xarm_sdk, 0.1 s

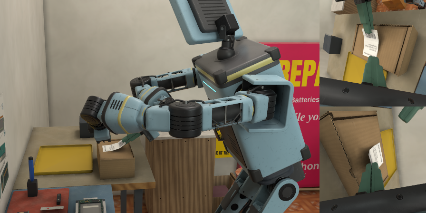R 482 14 107, 82 0 -58, 58 1 82, 0. L 555 93 155, -24 -68 -69, -2 72 -70, 0. Base. Camera 639 1555 693, -18 -94 -28, -98 18 2
right.set_servo_cartesian([482.4, 13.7, 107.5, 125.3, 0.2, 90.5])
right.set_gripper_position(1)
left.set_servo_cartesian([555.3, 93.4, 154.7, -134.9, -10.6, 170.8])
left.set_gripper_position(0)
base.move(0.0, 0.0, 0.0)

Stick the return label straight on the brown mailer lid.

right.set_servo_cartesian([479.3, 13.3, 97.5, 125.3, 0.1, 90.4])
right.set_gripper_position(109)
left.set_servo_cartesian([555.3, 93.4, 154.6, -134.9, -10.6, 170.8])
base.move(0.0, 0.1, 0.0)
